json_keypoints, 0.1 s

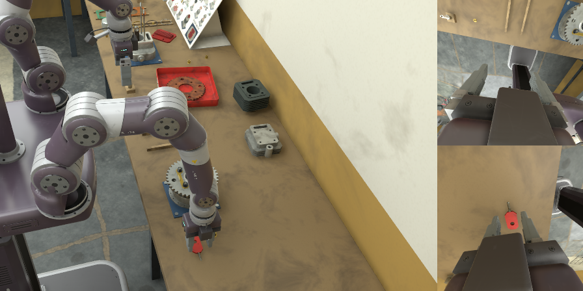R 390 -264 50, 0 0 -100, -100 0 0, 46. L 285 220 311, 1 1 -100, -1 -100 -1, 94. Base. Camera 88 -1007 1199, 29 66 -69, 94 -32 9
{"right": {"points": [390.6, -264.7, 169.6, 423.5, -264.3, 49.5, 357.2, -264.2, 49.6]}, "left": {"points": [284.1, 219.5, 431.1, 284.6, 163.3, 310.7, 285.4, 277.3, 311.5]}, "base": [0.0, 0.0, 0.000]}

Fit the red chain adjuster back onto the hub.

{"right": {"points": [390.9, -251.6, 157.7, 423.7, -251.1, 37.7, 357.4, -251.1, 37.8]}, "left": {"points": [283.8, 219.4, 431.2, 284.3, 163.3, 310.8, 285.2, 277.3, 311.6]}, "base": [0.0, 0.2, 0.000]}
